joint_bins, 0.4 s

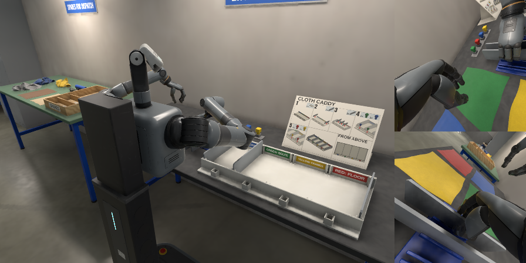R joints 61 25 -54 90 79 -68 -24, 547 113 67, -1 0 -100, 2 100 0, 22, tips 16 27 123, 25 66 124, 6 66 125, -14 66 121. L joints 40 78 -23 100 93 -69 -8, 611 340 203, 0 -1 -100, -81 58 0, 22, tips 17 -27 124, 25 -66 124, 6 -66 124, -14 -66 121. Torso joints 601. Base. Camera -557 -752 728, 70 57 -43, 61 -79 -4

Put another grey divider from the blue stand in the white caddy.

127 129 128 129 128 129 128 39 128 131 128 128 124 128 128 124 128 128 124 128 128 128 128 128 128 128 128 59 128 128 128 128 128 128 128 128 128 128 128 128 128 128 128 128
